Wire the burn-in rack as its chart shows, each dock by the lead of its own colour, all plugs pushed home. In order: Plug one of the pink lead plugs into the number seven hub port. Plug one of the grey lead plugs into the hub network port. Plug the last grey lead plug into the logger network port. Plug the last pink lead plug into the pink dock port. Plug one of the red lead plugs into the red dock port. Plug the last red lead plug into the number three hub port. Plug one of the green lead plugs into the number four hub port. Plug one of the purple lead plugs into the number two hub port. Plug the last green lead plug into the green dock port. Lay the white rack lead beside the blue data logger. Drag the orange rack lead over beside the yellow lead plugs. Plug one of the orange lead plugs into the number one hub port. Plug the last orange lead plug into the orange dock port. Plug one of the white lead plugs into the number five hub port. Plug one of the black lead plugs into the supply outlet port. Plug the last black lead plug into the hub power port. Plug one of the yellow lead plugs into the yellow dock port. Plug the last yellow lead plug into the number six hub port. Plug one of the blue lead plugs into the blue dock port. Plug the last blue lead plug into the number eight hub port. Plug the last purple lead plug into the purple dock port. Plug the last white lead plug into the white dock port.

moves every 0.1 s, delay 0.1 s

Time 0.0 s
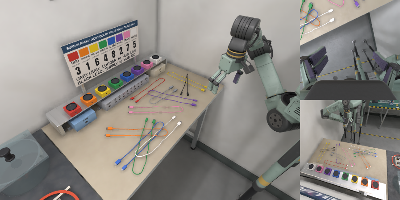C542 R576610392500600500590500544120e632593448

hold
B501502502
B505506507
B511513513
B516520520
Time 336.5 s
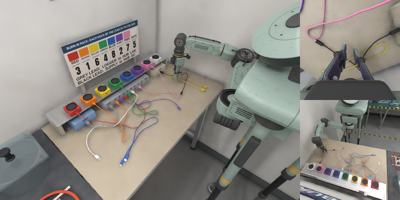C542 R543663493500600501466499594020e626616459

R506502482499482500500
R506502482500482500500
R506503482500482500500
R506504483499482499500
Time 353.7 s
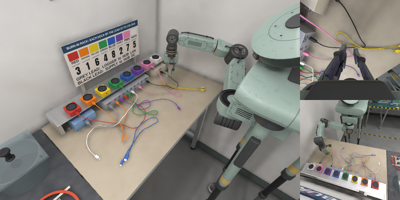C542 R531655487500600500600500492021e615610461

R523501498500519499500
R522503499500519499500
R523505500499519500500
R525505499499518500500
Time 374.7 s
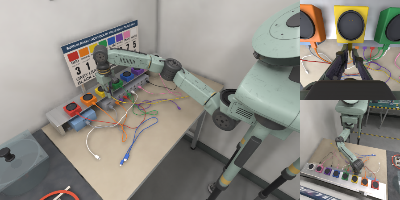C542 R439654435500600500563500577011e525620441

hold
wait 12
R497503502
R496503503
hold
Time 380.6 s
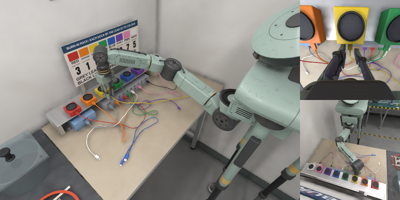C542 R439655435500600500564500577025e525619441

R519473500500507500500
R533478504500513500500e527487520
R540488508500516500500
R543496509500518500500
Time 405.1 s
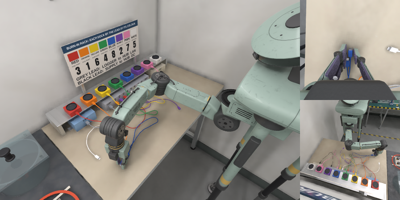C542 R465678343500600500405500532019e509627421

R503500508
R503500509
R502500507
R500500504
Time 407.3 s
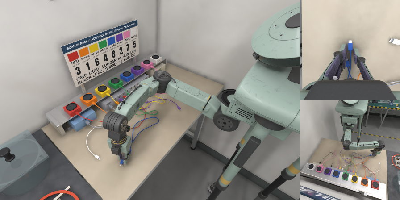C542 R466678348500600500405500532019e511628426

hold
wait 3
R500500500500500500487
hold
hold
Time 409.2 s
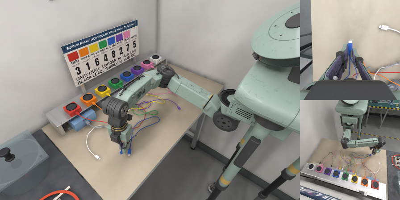C542 R468663355499600500410500544011e516620430

R512479536501518499500e524486523
R513479536501518499500
R513480536500518500500
R511484537500518500500
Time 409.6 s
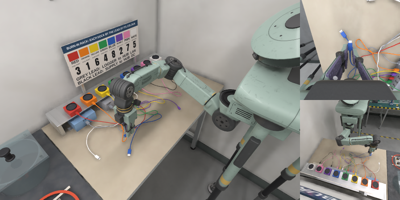C542 R473653370500600500425500566011e526615440

R509487538500518499500e526491520
R508491538500519499500
R508494536501518500500
R509497536501518500500
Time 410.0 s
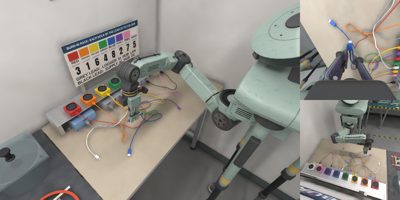C542 R477647386500600499445500584011e537612449

R509497535500518499500
R509497536500518499500e527496514
R509496538500519500500
R509496537500518500500
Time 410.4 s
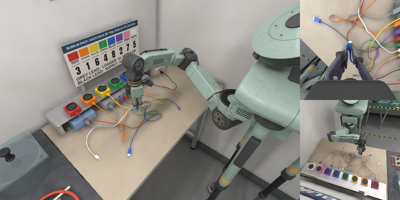C542 R481646401500600500469500595011e548611456

R508496535501518500500
R508497535501518500500
R508496536500518500500e525496508
R509497535500518500500
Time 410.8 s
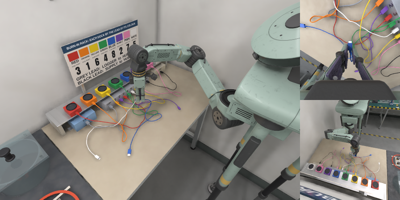C542 R485645415500600500493500600011e559611460

R509498534501518499500
R505499534501518499500
R502501535500518500500
R499505536500518500500e513500503
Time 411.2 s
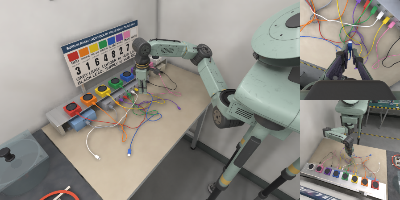C542 R488643431500600500522500597011e568610463

R497508535500518500500
R494509536501518500500
R492511539501518500500
R489513539501516501500e498504501
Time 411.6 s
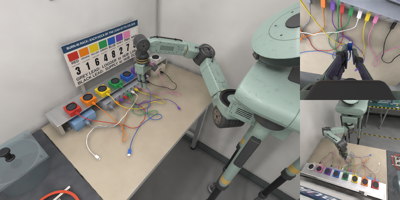C542 R487646447501600500548500588011e572611464

R485514539501514501500
R478514537501510501500
R473513532
R475509524e477504495
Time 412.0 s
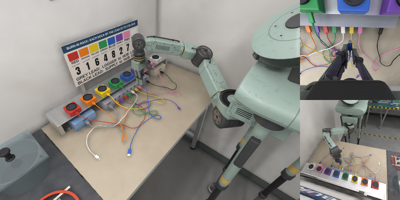C542 R481652463500600500565500576011e569614465

R481504516
R489500508501500501500
R494500504
R497501502
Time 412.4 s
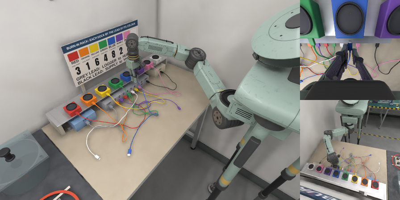C542 R473654471500600500565500576011e561616463

R498500502
hold
hold
R500500500
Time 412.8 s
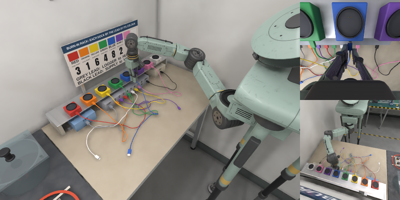C542 R473654472500600501565500576011e560616463

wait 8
R499500501
hold
R499500501
R498500502
hold
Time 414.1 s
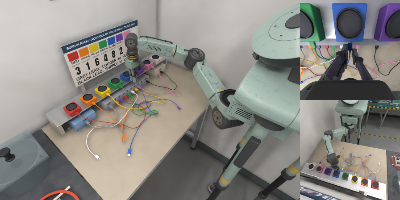C542 R472654472500600500565500576011e560616462

R498500501
hold
R497501502
hold
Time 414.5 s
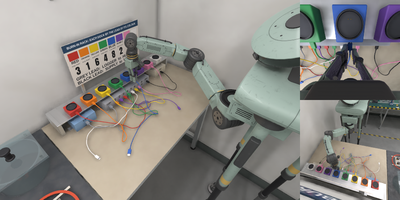C542 R472654472500600500565500576011e559616462

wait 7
R497501502
hold
R496501503
R496501503
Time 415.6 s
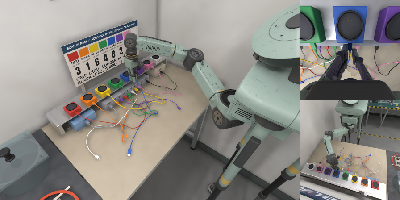C542 R471654473500600500565500576011e558616462

hold
hold
hold
R497501503
R496501504
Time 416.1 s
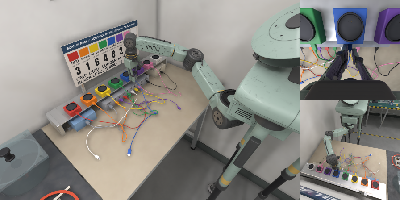C542 R471654473500600500565500576011e557616462

R495501504
R494501505
hold
hold
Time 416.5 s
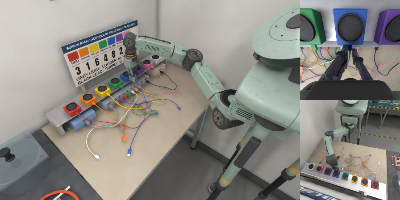C542 R471654473501600499565500576011e556616461

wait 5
R495501504
R496501503
R498501502
R499501501
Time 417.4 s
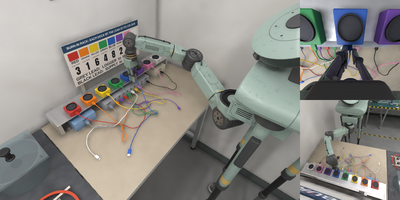C542 R471654473501600500565500576011e556616461

R500501500
R501501499
hold
hold
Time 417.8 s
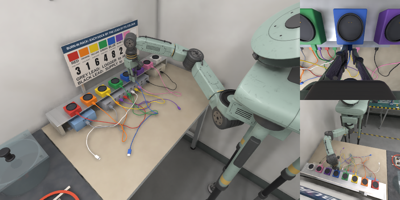C542 R471654473499600501565500576011e558616462

hold
hold
R501500499
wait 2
R501500499499500499515
R501500499499500499513
hold
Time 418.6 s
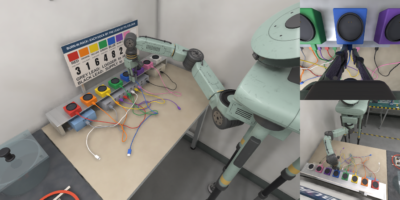C542 R471654473500600500565500576017e558616462

hold
hold
hold
R502489499
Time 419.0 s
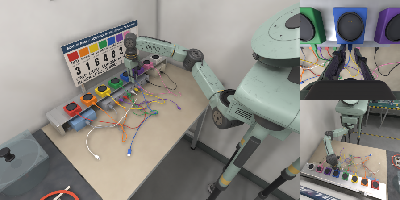C542 R471654473500600500565500576024e558616462

R504477495500499500500e502486496
R505473483501493500500
R505477471501487500500
R504487465500484500500
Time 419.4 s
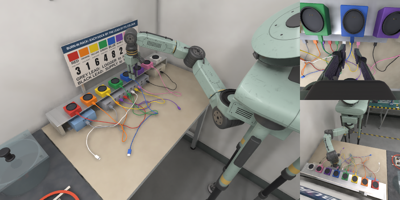C542 R473646468500600501560500580024e558612461

R504495464499483500500
R505499462499482500500e503498500
R505500461500482499500
R504501462500482499500
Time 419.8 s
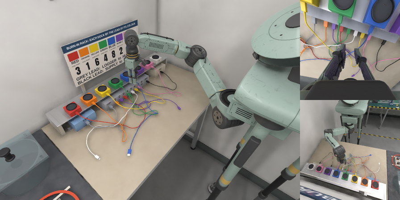C542 R474643452499600501538500592024e560611461

R502502463499482500500
R502503463499482500500
R502503464499482500506e493500497
R502503464500482499500
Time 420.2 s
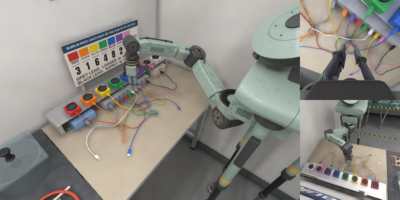C542 R475644436500600501513500599024e558611460

R501503467500482499500
R500505468499482500497
R500507469499482500500
R500507471500482500500
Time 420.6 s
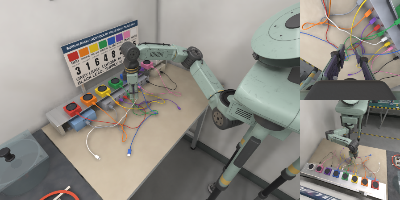C542 R476646423500600500486500599029e554612459

R499507471500482500500e487503495
R499508472499482500500
R499509473499482500500
R499509474500482500500
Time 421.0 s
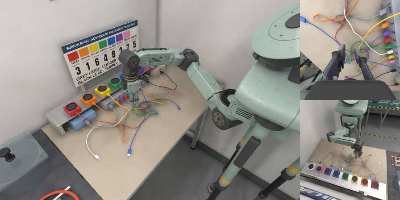C542 R475649410500600500461500592027e549614457

R499508474500482500500
R498508473500482500500e485503492
R498509473500482500500
R499509472500482500500
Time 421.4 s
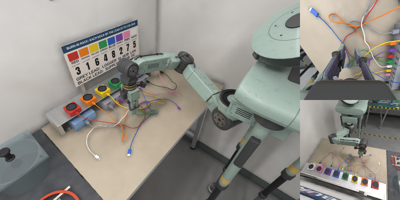C542 R474653399500600501438499578027e542617455

R500509470499482500500
R500509469499482500500
R499509470500482500500
R499509472500482500500e483503487
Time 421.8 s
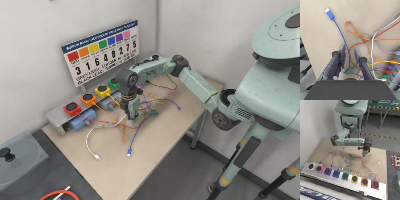C542 R474656388500600500421500562027e535619451

R499510473500483500500
R499511472500483500500
R498514470500482500500
R498520467499481500500
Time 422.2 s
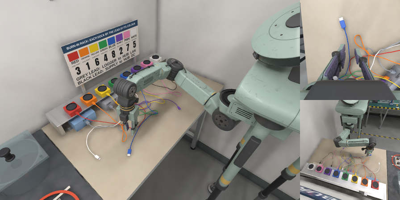C542 R473661375500600501407500537027e528621445

R498525467499482500500e482512483
R499522473500486500500
R499514481500491501500
R500506491
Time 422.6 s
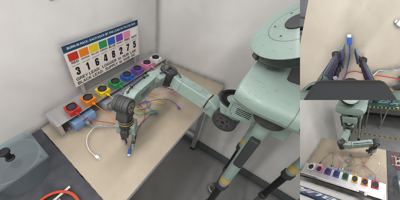C542 R472670362500600501401500514027e520626438

R500502498499499500500
hold
hold
R500500500
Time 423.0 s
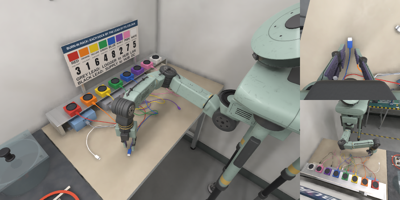C542 R472671361500600500401500512027e519627437

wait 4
R500502500
R500504500
R501507500
R501509500
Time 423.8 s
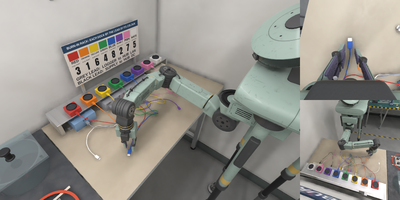C542 R472673361500600500401500512027e519628437

R500510500
R500509501
R500508501
R500506500
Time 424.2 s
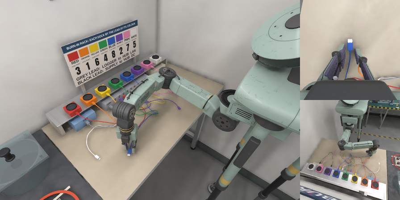C542 R473676361500600500401500512027e519630438

hold
hold
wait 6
R500500501
R500500502
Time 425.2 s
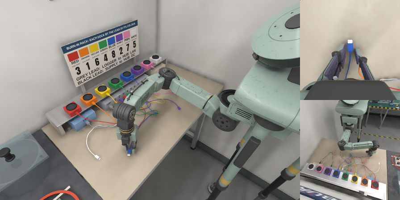C542 R473677361500600500401500512027e519631438

hold
hold
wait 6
R500500500500500500481
hold
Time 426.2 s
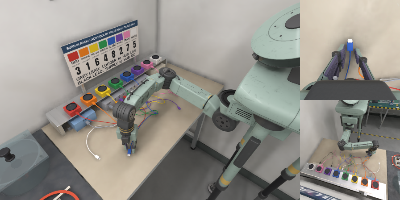C542 R473677362500600500401500512027e519631438

hold
hold
hold
hold
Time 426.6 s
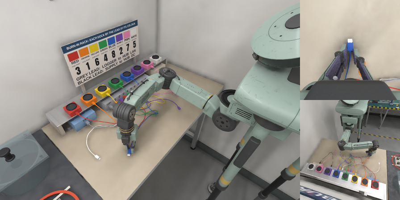C542 R473677362500600500401500512016e519631438

hold
hold
hold
hold
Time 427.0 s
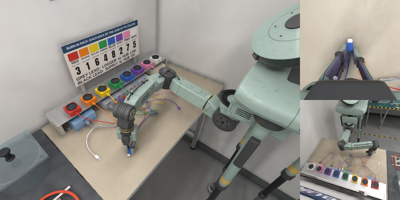C542 R473677362500600500401500512015e519631438

R500489502500501500500
R501477505500503500500e503485500
R504467511500507500500
R509466518500511500500
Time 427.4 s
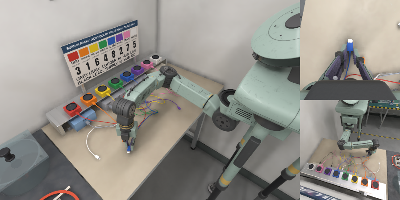C542 R473671363500600500401500515015e520628438

R513471528500515500500e525475518
R515476534500517499500e534469522
R517478536500518499500
R519479537500518499500
